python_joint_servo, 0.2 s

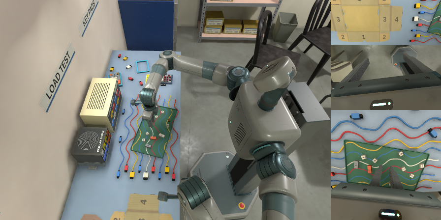R joints 78 42 -76 115 -96 99 -87, 543 -194 60, 0 0 -100, -35 -94 0, 26. L joints 115 65 -85 125 -65 106 -115, 430 337 273, 0 0 -100, 0 -100 0, 128. Torso joints 698. Base. Camera 512 476 1119, -5 -58 -81, -100 10 -1
right.servo_j([1.365, 0.728, -1.335, 2.009, -1.671, 1.725, -1.527])
right.gripper.move(0.026)
left.servo_j([2.005, 1.127, -1.478, 2.186, -1.129, 1.849, -2.010])
left.gripper.move(0.128)
torso.move(0.698)
base.move(0.000, 0.000, 0.000)

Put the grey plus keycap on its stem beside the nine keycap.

right.servo_j([1.391, 0.576, -1.367, 1.924, -1.685, 1.718, -1.425])
left.servo_j([2.005, 1.128, -1.477, 2.186, -1.128, 1.848, -2.011])
